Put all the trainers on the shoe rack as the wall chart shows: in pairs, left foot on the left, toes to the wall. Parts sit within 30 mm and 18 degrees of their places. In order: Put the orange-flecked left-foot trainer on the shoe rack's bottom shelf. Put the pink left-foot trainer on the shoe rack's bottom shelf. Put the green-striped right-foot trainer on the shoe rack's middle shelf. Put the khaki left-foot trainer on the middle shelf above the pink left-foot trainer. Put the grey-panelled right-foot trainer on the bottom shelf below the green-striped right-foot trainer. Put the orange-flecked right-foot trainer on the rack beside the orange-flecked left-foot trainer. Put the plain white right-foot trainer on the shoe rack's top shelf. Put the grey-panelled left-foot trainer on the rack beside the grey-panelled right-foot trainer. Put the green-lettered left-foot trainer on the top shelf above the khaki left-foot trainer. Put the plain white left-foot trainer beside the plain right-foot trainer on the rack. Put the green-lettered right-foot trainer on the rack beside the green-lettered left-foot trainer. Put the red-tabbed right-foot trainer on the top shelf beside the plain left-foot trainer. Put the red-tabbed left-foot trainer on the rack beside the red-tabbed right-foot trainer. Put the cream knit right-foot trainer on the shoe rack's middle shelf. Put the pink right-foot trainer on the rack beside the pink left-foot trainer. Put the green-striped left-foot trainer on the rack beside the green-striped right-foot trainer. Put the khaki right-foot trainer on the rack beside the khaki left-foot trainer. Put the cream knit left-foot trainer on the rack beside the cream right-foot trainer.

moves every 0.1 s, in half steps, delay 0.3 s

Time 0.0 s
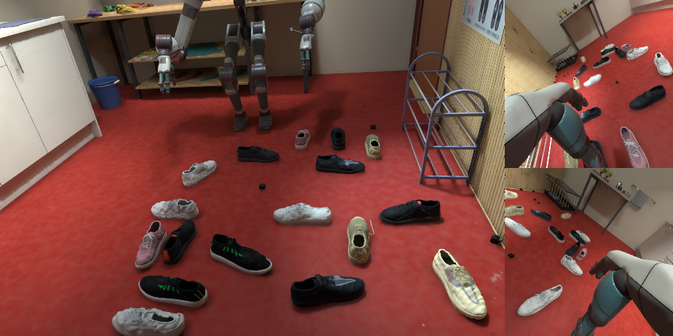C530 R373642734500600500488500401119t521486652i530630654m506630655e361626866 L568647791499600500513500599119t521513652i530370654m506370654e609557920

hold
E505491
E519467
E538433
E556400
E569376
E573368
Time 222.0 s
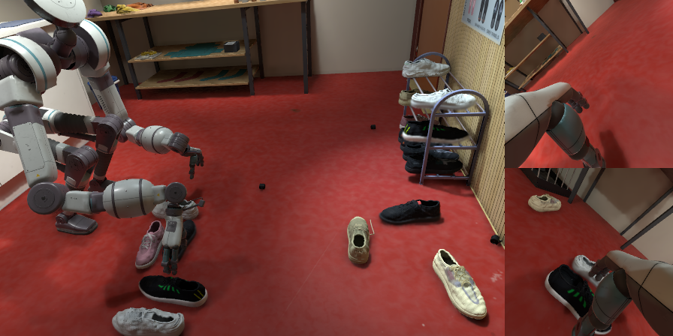C530 R403737493490599502483500401108t521493653i530622654m506622655e301664505 L399737656490599503475500403108t521506654i530378655m505378655e303683693

B490471499
B490473499
B491474500
B492476500
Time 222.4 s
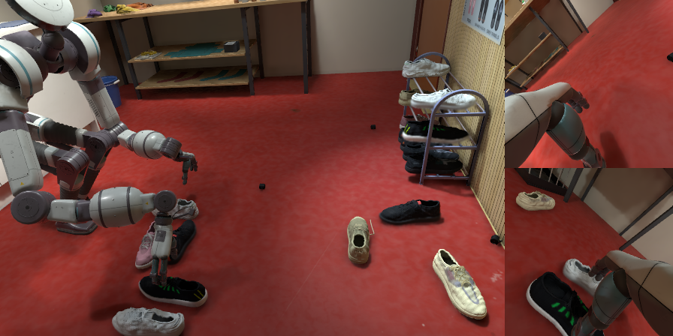C530 R397737483490599502483500401108t521493653i530622654m506622655e296664496 L393737646490599503475500403108t521506654i530378655m505378655e298683685

B492477500
B493478500
B493480500
B494482500
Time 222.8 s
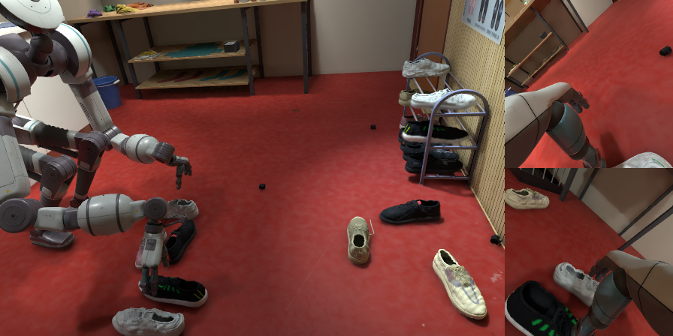C530 R391737473490599502483500401108t521493653i530622654m506622655e289664486 L386737636490599503475500403108t521506654i530378655m505378655e292683675

B494483499
B495485500
B495486500
B496488500
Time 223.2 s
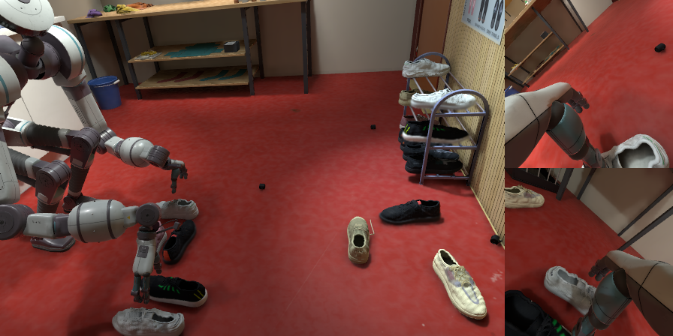C530 R386737465490599502483500401108t521493653i530622654m506622655e284664479 L382737629490599503475500403108t521506654i530378655m505378655e287683667

B497490500
B497492500
B498493500
B498495500
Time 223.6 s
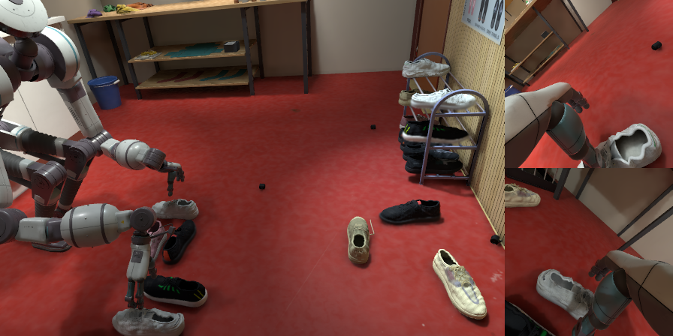C530 R383737460490599502483500402108t521493653i530622654m506622655e281664473 L379737623490599503475500403108t521506654i530378655m505378655e283683661

B499497500
hold
hold
hold
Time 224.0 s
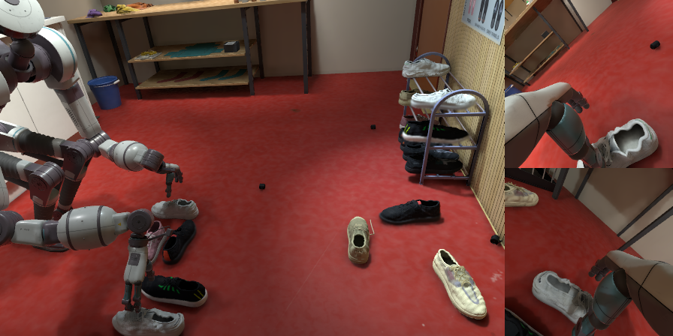C530 R382737458490599502483500402108t521493653i530622654m506622655e279664470 L377737621490599503475500403108t521506654i530378655m505378655e282683659

R502514491 L498514492
R504532483500498500500 L496532482
R507554476 L496554474500498500500
R506570474500498500500 L495570470i500501500m500501500
R504580481 L495580479500498500500t500496500i500505500m500505500e500504475
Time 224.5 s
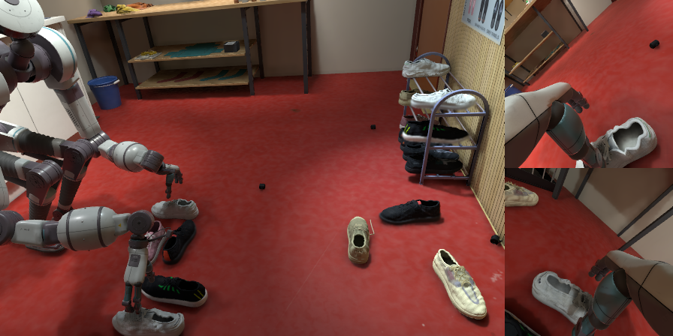C530 R382739457490599502483500401108t521493653i530622654m506622655e279664470 L377739620490599503475500403108t521506654i530378655m505378655e282683658

R502580489t500502500i500498500m500498500 L498580490t500493500i500508500m500508500e505502485
R501576498t500506500i500494500m500495500 L501574498t500490500i500510500m500510500e506500488
R500568498t500509500i500491500m500492500 L500566498t500490500i500510500m500511500e504500489
R500550500t500511500i500490500m500490500 L498546500t500490500i500511500m500511500
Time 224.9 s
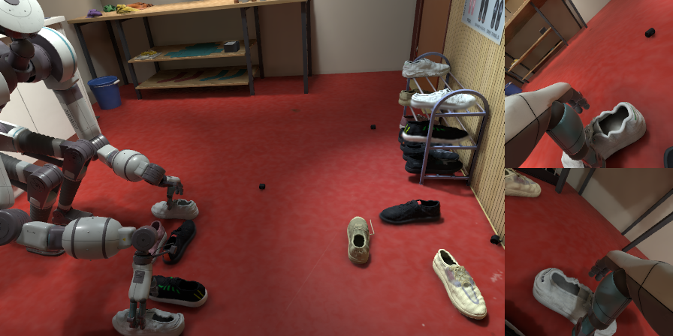C530 R383753452489599502484500401108t521493653i530622654m506622655e283665474 L376754615489599503476500403103t521504654i530382655m506381655e281684652

R500528500t500511500i500490500m500489500 L498524500t500491500i500511500m500511500
Rt500511500i500499500m500499500 L500508500t500491500i500511500m500511500
Rt500511500i500502500m500502500 Lt500497500i500501500m500501500
Rt500503500i500496500m500498500 Lt501485500i499506500m500503499
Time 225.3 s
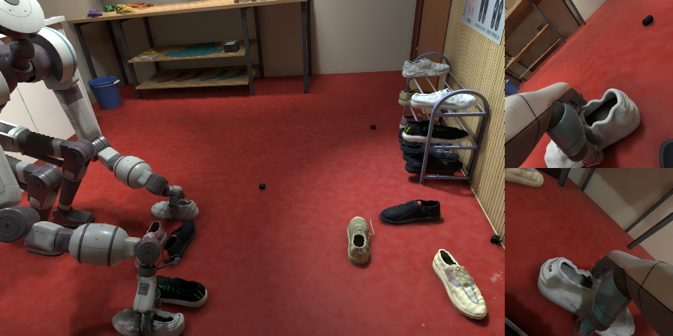C530 R383766452489599502484500401088t522504653i530612654m506613655e287666479 L376766615489599503476500403078t521492654i530395655m506393655e283684649

Rt500512500i500486500m500491499 Lt502473498i499512499m501505498
Rt501521499i500478500m500487499 Lt502471497i500515498m501508498
Rt501527498i500479499m500488499 Lt502471497i500519498m501511499
Rt502529497i500480499m500488499 L500500500t502471496i500520497m500513498
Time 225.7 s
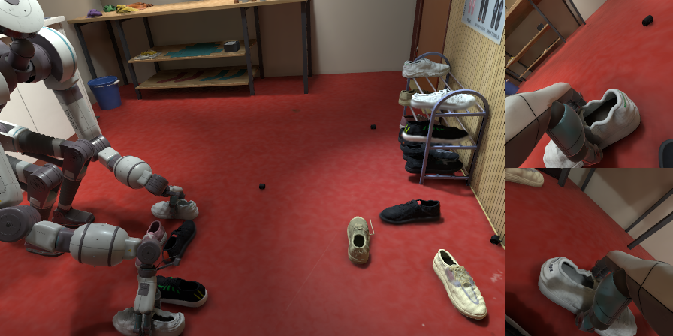C530 R383766452489599502484500401081t522510653i530611654m506613654e287667480 L376766615490599503476500403074t521491654i530397655m505396654e283684649

R500492500t502529496i499481498 L500492500i499520497
R500478500i499481498 L500478500
R500450498e483492473 L500450502
R500426498e478488466 L500426502
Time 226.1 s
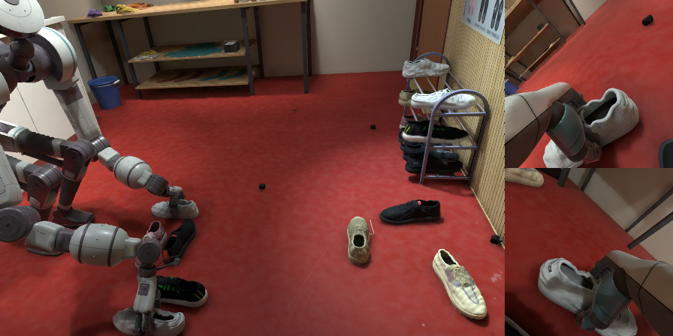C530 R383766452490599502484500401073t521513653i530605655m506607654e287667479 L376766615490599503476500403068t521487653i530400654m506398654e283684649

R501404498e477484462 L500404500
R502392500500498500500e479482464 L502394500
R501392498500496500500e481480461 L504396501500504500500
R501406498500492502500e485480464 L507408504500508500500
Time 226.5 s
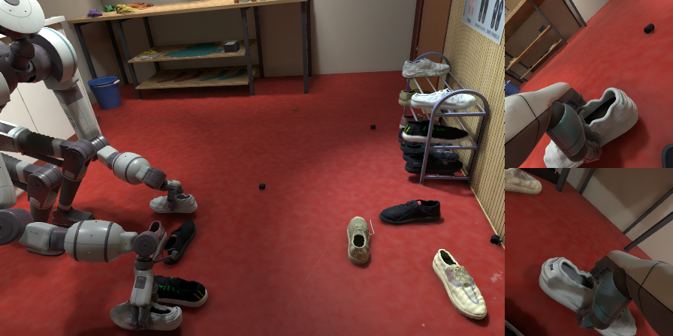C530 R383755452490599501484500401069t522515653i530604655m506606654e284666475 L376755615490599502476500403066t522486653i529401654m505399654e281684651

R506432499500482502500e486480466 L516434508500518502500
R507456496500472502500e484480465 L525460511500528502500e511494530
R508478498500466502500e480480466 L529480512500534502500e500496525
R508486500502464500500e478480466 L530488514500538500500
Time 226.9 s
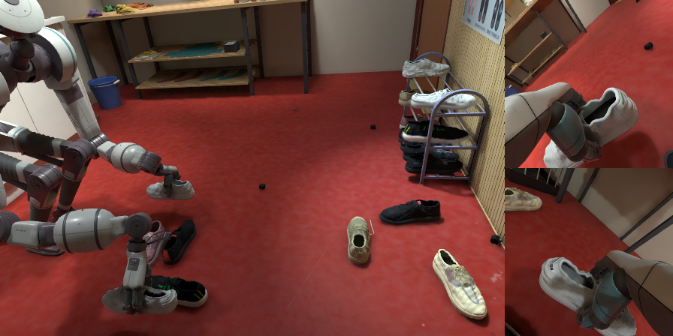C530 R383735452490600501489500401069t522515653i530604655m506606654e279662467 L377734616491600503472500404066t522486653i529401654m505399654e282684655

R509490504502462500500e476480469 L531490511500540500500
R508490508500460500500e476478469 L529490510500540498500
R509490510500460500500e478478468 L529490508500538498500t500473496i500518498
R509490512501460498500e476478469 L526490506500538500500
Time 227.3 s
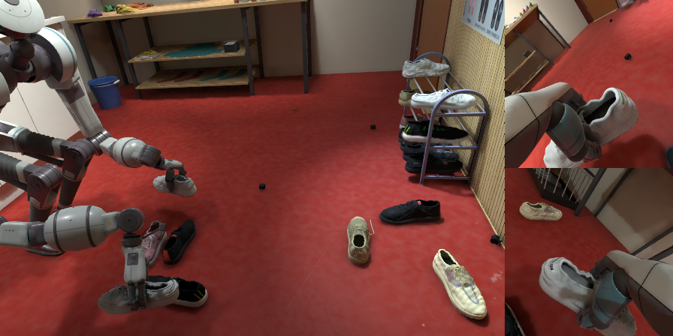C530 R385730452490599498514500401069t522515653i530604655m506606654e275658460 L383730618491599506449500414066t522486653i529401654m505399654e284682662

R507490513501462498500e477476471 L523490501498540500500
R504488516500462500500e479476470 L521490501498540500500
R503488522500460500500e479476472 L518492500498540499500
R501490522502460500500e479476472 L518492498498538499500
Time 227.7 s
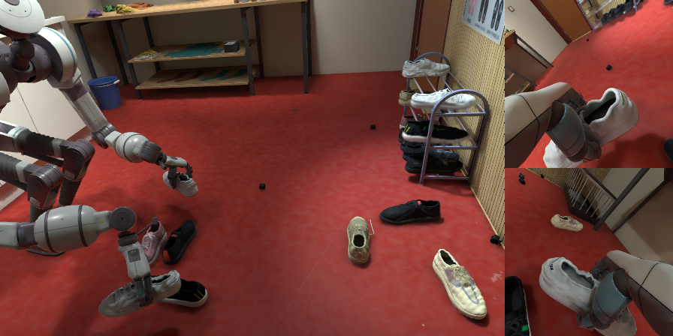C530 R387729454490599495542500409069t522515653i530604655m506606654e271653454 L389728620493599509426500432066t521486653i530401654m505399654e288679674

R500490525502462500500e479474472 L513490495500538500500
R498490525501462498500e481474474 L511490495500540500500
R496492528501462498500e481472474 L509490494498540500500
R495490530502460500500t500524497m500491499 L509488494498538500500
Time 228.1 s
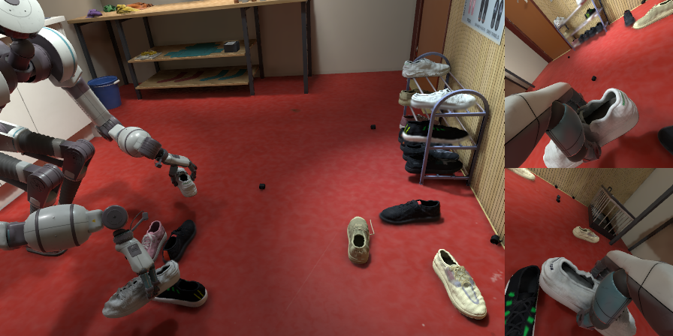C530 R387727458492599493566500425069t522515653i530604655m506606654e267648448 L393727619495599510410500456066t521486653i530401654m506399654e291674686

R491490531500460500500 L504490491498538500500
R489490533500462500500 L502492491498540499500
R485490534502462500500 L498490492498540499500
R484490537502460500500 L496490491498540500500
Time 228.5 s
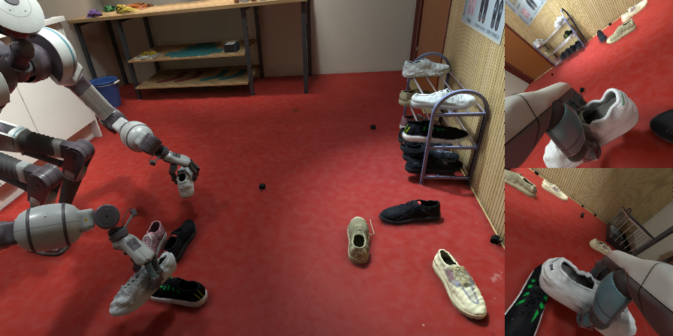C530 R386725465494599491585500447069t521515653i529604655m506606654e263643443 L395725618498599511401500484066t521486653i530401654m506399654e295668696

R482490537500460500500 L491490490498538500500e524460548
R480490538500462500500 L490490492498538500500
R476490538502462500500e492462473 L486490493500540500500
R472490539502460500500 L486490493500540500500
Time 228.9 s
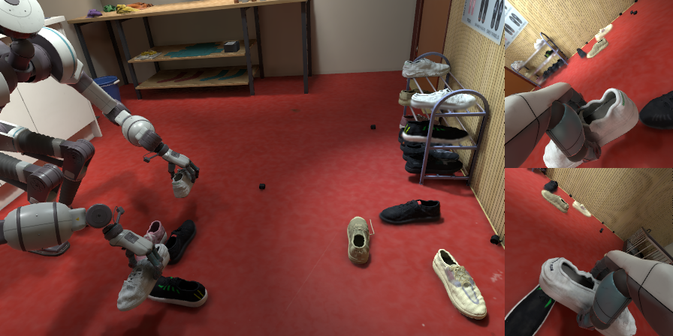C530 R383724472497599489596500473069t521515653i529604654m506606655e259637438 L394724616501599511401500513066t521486653i530401654m506399654e299661706

R470490538502460500500 L482490494499538502500
R468490538502462501500 L481490496499538502500
R466490537500462502500 L477492497498540500500
R464490539500460500500 L475492498498540500500
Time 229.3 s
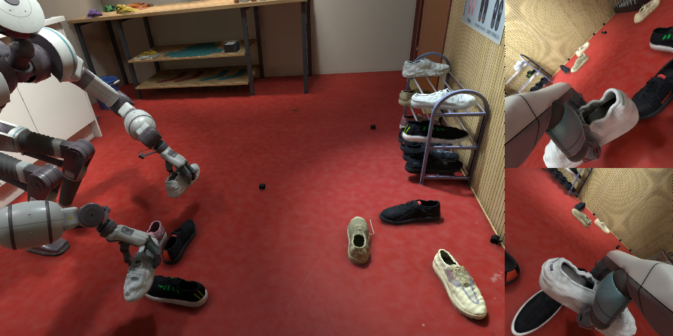C530 R377722482501599489600499506069t521515653i529604654m506606655e256628432 L391722614505599510410500544066t521486653i530401654m506399654e305650717

R460490538502460500500 L471490499499540502500
R457490537502462501500 L469490501499538502500e531442538
R452490534500462502500 L466490504500538500500e531440536
R450492532500460502500 L464492506500540500500e528440532
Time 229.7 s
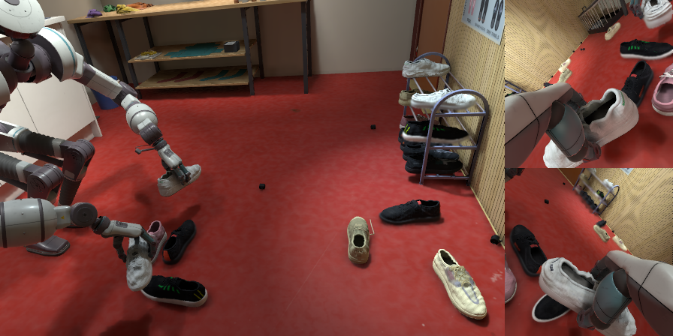C530 R371720489504599489595500531069t521515653i529604654m506606655e255623429 L386721614507599508424500565066t521486653i530401654m506399654e308643724

R448490533500460500500 L465490508499540502500
R448490531500460500500 L464490513499540502500
R444492532500460502500 L460490513500540502500
R443492528500462502500 L459492516500540502500
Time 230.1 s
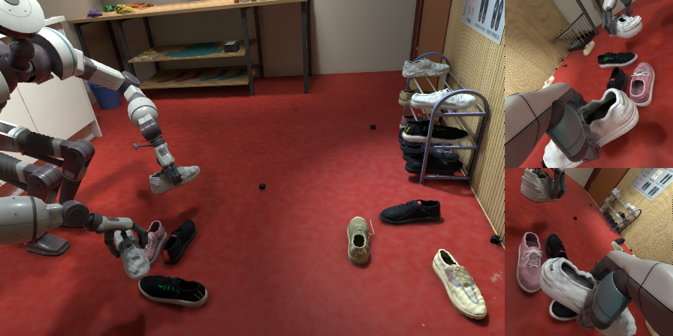C530 R361719496506599491583500556069t521515653i529604654m506606655e255615425 L379719614510599506446500584066t521486653i530401654m506399654e314631731

R440492526502462501500 L459492518499538502500
R440490522500460502500t502525497 L460490522499538502500
R437490521500460502500 L458490524500540502500
R434492517500460502500e502466489 L457492527500540502500
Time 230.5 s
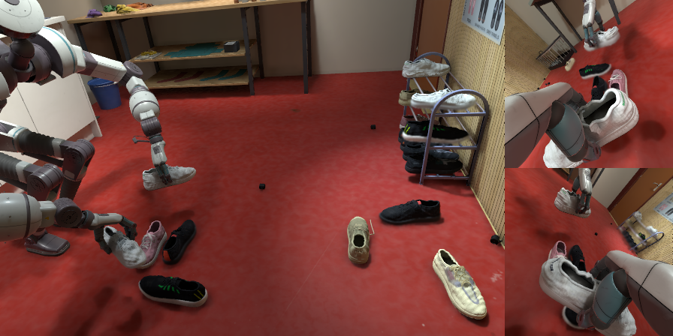C530 R347717503509599493561500580069t521515653i529604654m506606655e255605421 L370717618511599503475500597066t521486653i530401654m506399654e320616737

R436492515500462502500e500472492 L455492529500540502500t503473497m500510499
R441492512500466502500e496476493 L458492530500538502500
R457494510500474502500 L465492527500532502500
R472496504500484502500 L472494521500524502500
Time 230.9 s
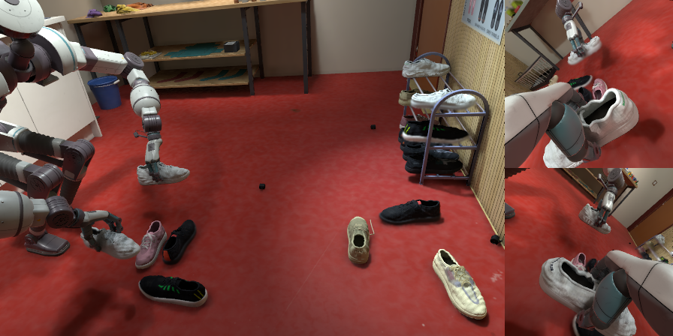C530 R335715507511599496539500592069t521515653i529604654m506606655e254600419 L362716622511599500500500600066t521486653i530401654m506399654e322608740

R486498503500492502500 L484496512500514502500
L493498504500506502500
hold
hold
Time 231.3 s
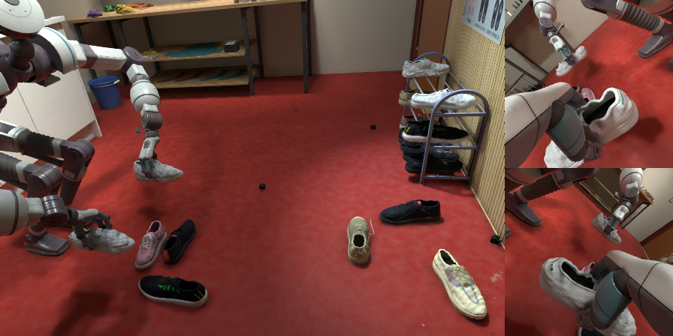C530 R327714508511599498523500597069t521515653i529604654m506606655e253596418 L355714628511599498522500598066t522486653i530401654m505399655e322602743

Lt501473496
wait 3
B501502500
B502504500
B502506500
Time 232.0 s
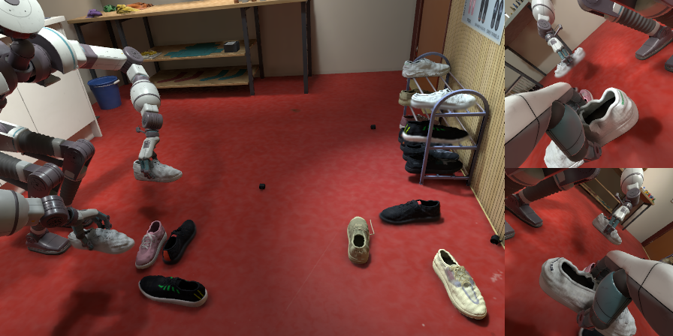C530 R327714509510599498523500597069t521515653i529604654m506606655e253596418 L355715628510599498523500597066t522486653i530401654m505399655e323602742

B503507500
B504509500
B504511500
B505512500
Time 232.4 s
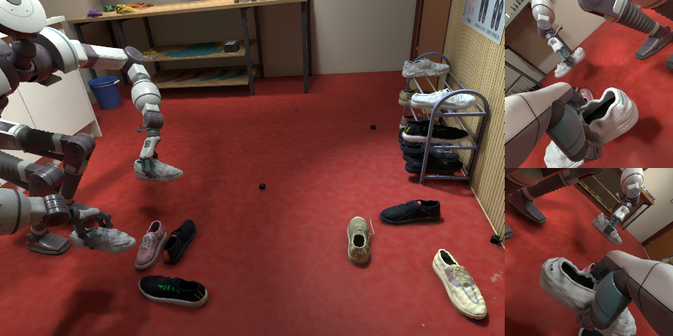C530 R328714510510599498523500597069t521515653i529604654m506606655e254596419 L356715629510599498523500597066t522486653i530401654m505399655e324602744

Lt500473496i500517498 B506513500
B506515501
B507517501
B507518500
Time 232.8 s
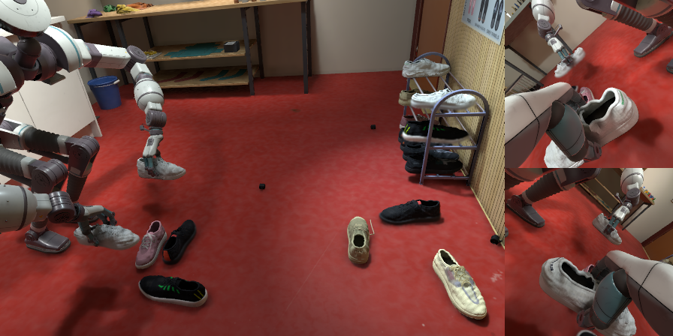C530 R331714514510599498523500597069t521515653i529604654m506606655e257596423 L359714633510599498523500597066t522486653i530401654m505399655e326602747

B508520500
B509521500
B510522500
B510524500
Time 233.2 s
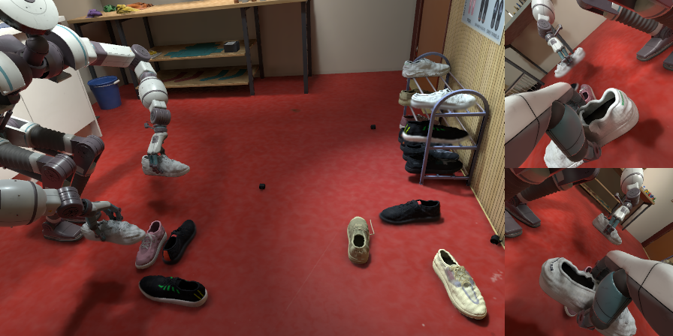C530 R336714521510599498522500597069t521515653i529604654m506606655e262596429 L363715640510599498522500597066t521486653i530401655m505399655e330602754

B510525501
B511527501
B512528500
B512529500
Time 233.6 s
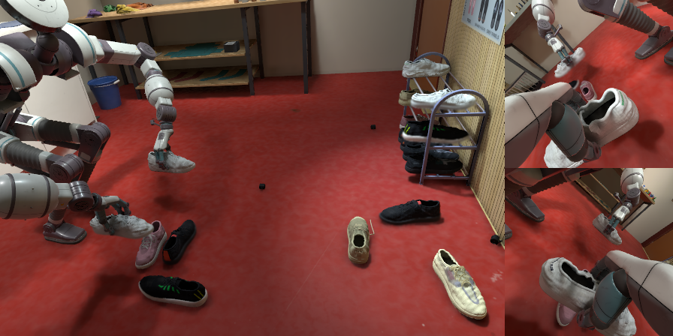C530 R342714529510599498522500597069t521515653i529604654m506606655e268596437 L369714648510599498522500597066t521486653i530401655m505399655e336602762

B512530500
B513531501
B514532501
B514533501
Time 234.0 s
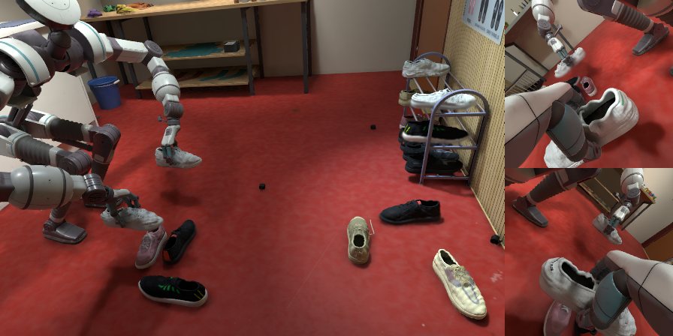C530 R349714540510599498522500598069t521515653i529604654m506606655e275596448 L377715659510599498522500598066t521486653i530401655m505399655e343602772

B514535500
B514536500
B515536500
B516537501
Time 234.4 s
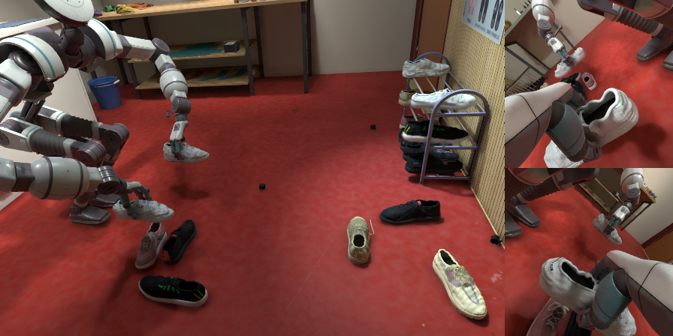C530 R358714552510599498522500598069t521515653i529604654m506606655e284596460 L386715671510599498522500598066t521486653i530401655m505399655e352602784

B516538501
B516539500
B516539500
B516540500
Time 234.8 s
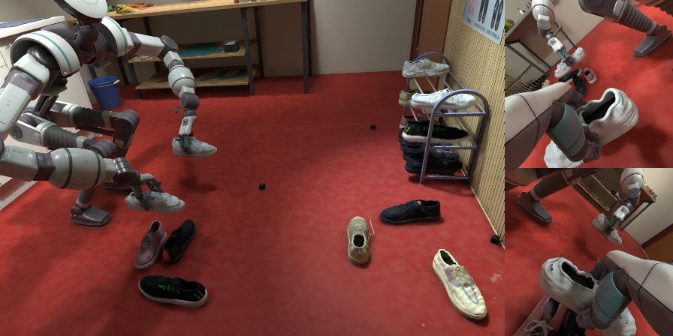C530 R368714566510599498522500598069t521515653i529604654m506606655e294596473 L395714685510599498522500598066t521486653i530401655m505399655e361602798

B517540501
B517541501
B517541501
B517542500
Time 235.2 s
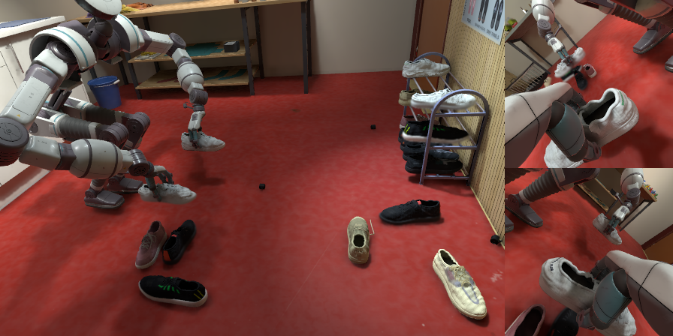C530 R378714581510599498522500598069t521515653i529604654m506606655e304596488 L405714700510599498522500598066t521486653i530401655m505399655e371602813

B518542500
B518542501
B518543501
B517543501
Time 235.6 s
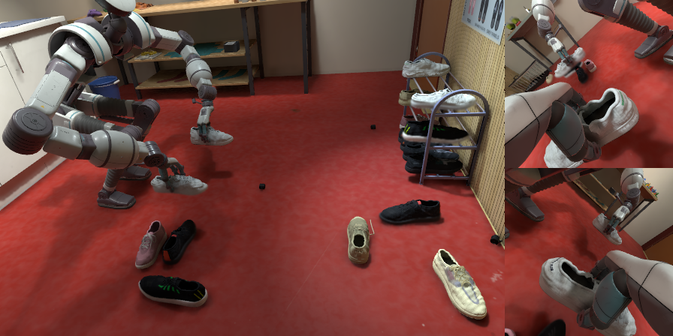C530 R389714596510599498522500598069t521515653i529604654m506606655e315596503 L416714716510599498522500598066t521486653i530401655m505399655e382602828

B517543500
B518542500
B518542500
B518542501
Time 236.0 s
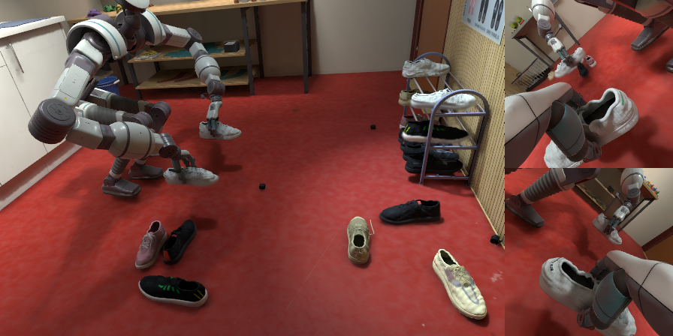C530 R401714613510599498521500598069t521515653i529604654m506606655e327596519 L427715732510599498521500598066t521486653i530401655m505399655e393602844

B517542501
B517542501
Rt503525497 B517542500
B517542500
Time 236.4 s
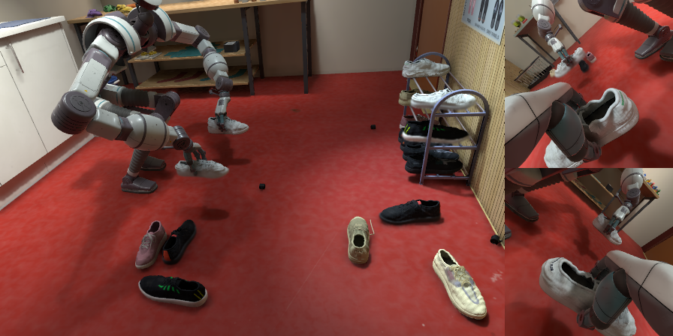C530 R412714629510599498521500598069t521515653i529604654m506606655e338596535 L439714748510599498521500598066t521486653i530401655m505399655e404602860

B517541501
B517540501
B517539501
B516539500
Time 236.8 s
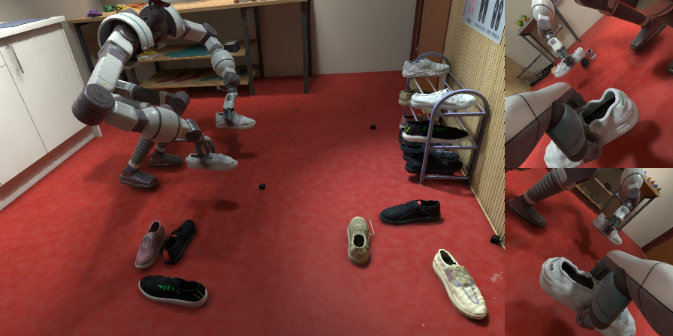C530 R423714644510599498521500598069t522515653i529604654m506605655e349596551 L449715764510599498521500598066t521486653i530401655m505399655e414602876

B516538500
B516538500
B515537501
B515536501
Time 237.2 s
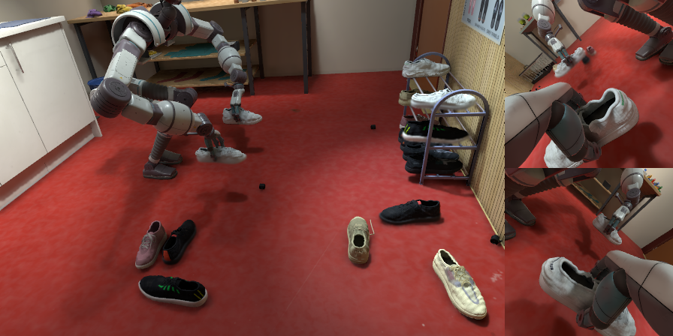C530 R434714659510599498521500598069t522515653i529604654m506605655e360596566 L460715779510599498521500598066t521486653i530401655m505399655e424602891

B514535501
B514534500
B514533500
Rt500525497 B514532500
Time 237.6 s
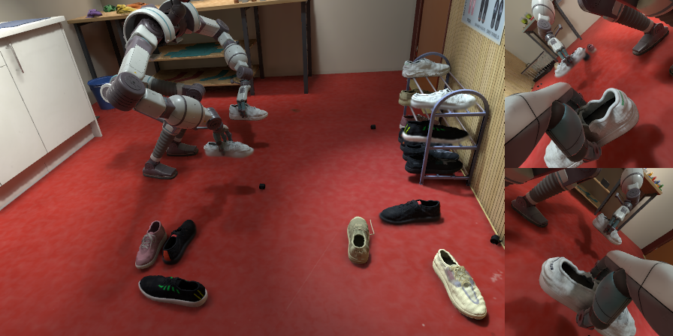C530 R443714673510599498521500598069t522515653i529604654m506605655e370596580 L469714793510599498521500598066t521486653i530401655m505399655e434602905

B513531501
B512530501
B511528500
B511527500
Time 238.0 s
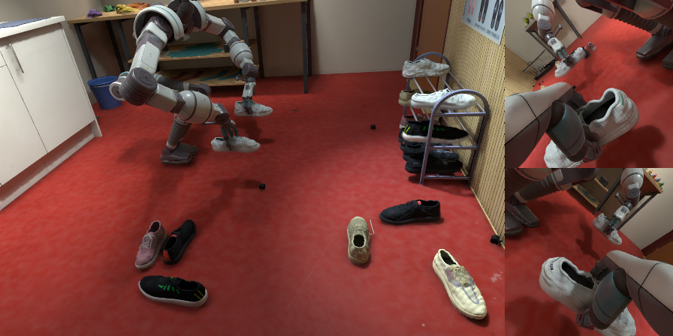C530 R452714686510599498521500598069t522515653i529604654m506605655e379596593 L478715805510599498521500598066t521486653i530401655m505399655e443602918

B511526500
Lt502473496m500510498 B511525501
B510523500
B509522500
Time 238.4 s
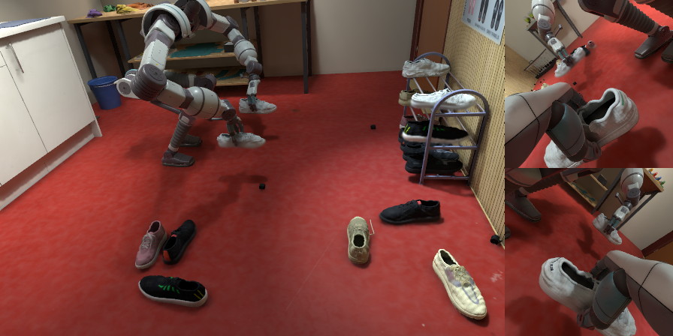C530 R459714696510599498521500598069t521515653i529604654m506605655e387596603 L485714816510599498521500598066t521486653i530401655m505399655e450602929

B508520500
B508519501
B507517501
B506516500
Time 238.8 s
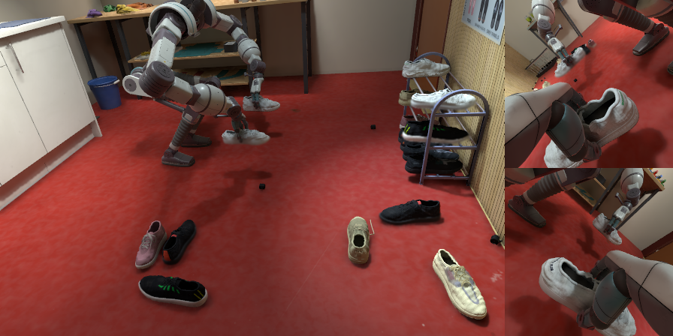C530 R465714705510599498521500598069t521515653i529604654m506605655e393596612 L491714825510599498521500598066t521486653i530401655m505399655e456602938

B506515500
B506513500
B505511500
B504509500
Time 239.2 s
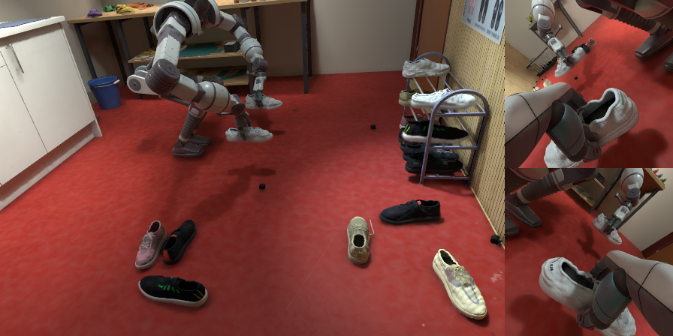C530 R470714712510599498520500598069t521515653i529604654m506605655e399596620 L496714832510599498520500598066t521486653i530401655m505399655e461602946

B503508500
B502507500
B502505500
B502503500
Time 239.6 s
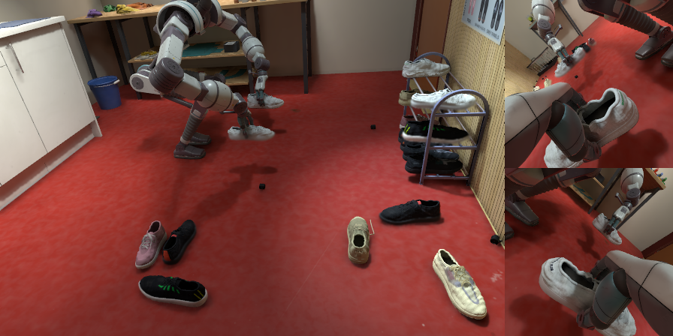C530 R473714716510599498520500598069t521515653i529604654m506605655e401596623 L498714835510599498520500598066t521486653i530401655m505399655e463602949

hold
B503501500
B511502500
B522504500
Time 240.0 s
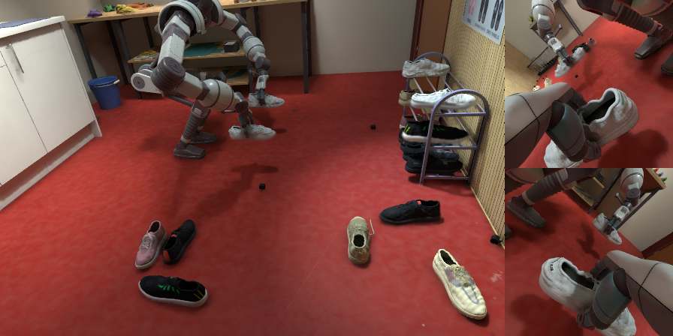C530 R474714717510599498520500598069t521515653i529604654m506605655e402596625 L499715837510599498520500598066t521486653i530401655m505399655e464602951

R502500500 B533505501
B543507501
B551508500
B558509500
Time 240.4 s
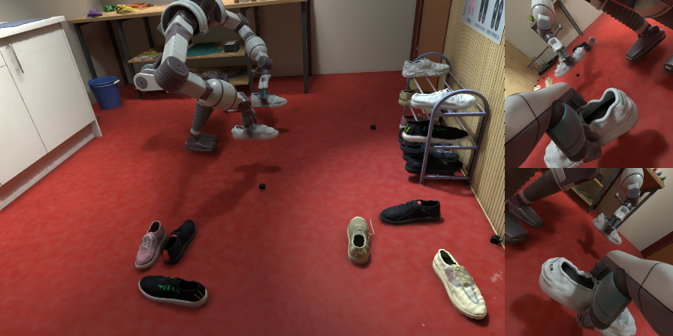C530 R480714717511599498520500598069t521515653i529604654m506605655e407596625 L505714837510599498520500598066t521486653i530401655m505399655e469602951

B563510501
B567510501
B568510500
B568510500
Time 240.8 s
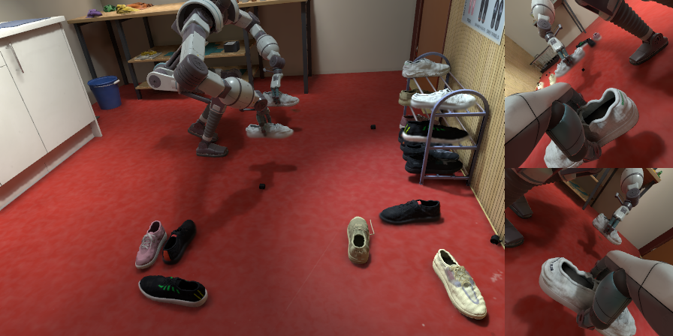C530 R503714716510599498520500598069t521515653i529604654m506605655e428596624 L528714836510599498520500598066t521486653i530401655m505399655e489602950

B566511501
B563510501
B558509501
B552508500
